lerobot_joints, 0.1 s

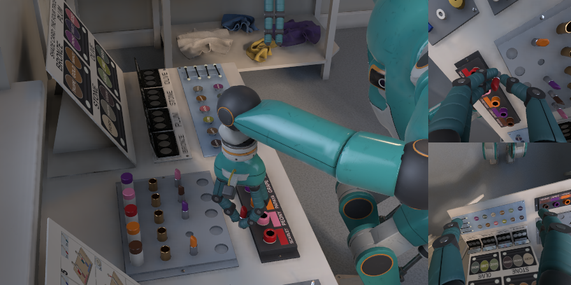R joints 137 55 -65 114 117 -100 4, 385 -49 256, 0 0 -100, 0 100 0, 126, tips 0 -75 146, 12 74 147, -12 74 147. L joints 78 93 -44 113 -86 90 23, 463 357 65, -3 2 -100, 94 -33 -4, 3, tips 0 8 145, 12 -11 146, -12 -12 147. Torso joints 318. Camera 518 1133 816, -1 -80 -60, -100 1 0
{"right_j1.pos": 136.9, "right_j2.pos": 55.2, "right_j3.pos": -65.3, "right_j4.pos": 114.4, "right_j5.pos": 117.3, "right_j6.pos": -99.9, "right_j7.pos": 4.3, "right_grip.pos": 100, "right_thumb_x.pos": 0.0, "right_thumb_y.pos": -74.9, "right_thumb_z.pos": 145.6, "right_index_x.pos": 11.5, "right_index_y.pos": 73.6, "right_index_z.pos": 146.7, "right_middle_x.pos": -11.5, "right_middle_y.pos": 73.6, "right_middle_z.pos": 146.7, "left_j1.pos": 78.2, "left_j2.pos": 92.5, "left_j3.pos": -44.4, "left_j4.pos": 112.8, "left_j5.pos": -86.0, "left_j6.pos": 89.8, "left_j7.pos": 22.8, "left_grip.pos": 2, "left_thumb_x.pos": 0.0, "left_thumb_y.pos": 8.4, "left_thumb_z.pos": 145.2, "left_index_x.pos": 11.5, "left_index_y.pos": -10.6, "left_index_z.pos": 146.4, "left_middle_x.pos": -11.5, "left_middle_y.pos": -12.3, "left_middle_z.pos": 146.5, "t1.pos": 317.9}

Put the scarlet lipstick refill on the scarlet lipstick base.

{"right_j1.pos": 136.9, "right_j2.pos": 55.1, "right_j3.pos": -65.3, "right_j4.pos": 114.4, "right_j5.pos": 117.2, "right_j6.pos": -99.9, "right_j7.pos": 4.3, "right_grip.pos": 100, "right_thumb_x.pos": 0.0, "right_thumb_y.pos": -74.9, "right_thumb_z.pos": 145.6, "right_index_x.pos": 11.5, "right_index_y.pos": 73.6, "right_index_z.pos": 146.8, "right_middle_x.pos": -11.5, "right_middle_y.pos": 73.6, "right_middle_z.pos": 146.8, "left_j1.pos": 73.9, "left_j2.pos": 99.9, "left_j3.pos": -43.0, "left_j4.pos": 120.1, "left_j5.pos": -82.5, "left_j6.pos": 85.2, "left_j7.pos": 24.0, "left_grip.pos": 0, "left_thumb_x.pos": 0.0, "left_thumb_y.pos": 2.8, "left_thumb_z.pos": 142.6, "left_index_x.pos": 11.5, "left_index_y.pos": -6.0, "left_index_z.pos": 144.8, "left_middle_x.pos": -11.5, "left_middle_y.pos": -6.3, "left_middle_z.pos": 144.6, "t1.pos": 317.9}
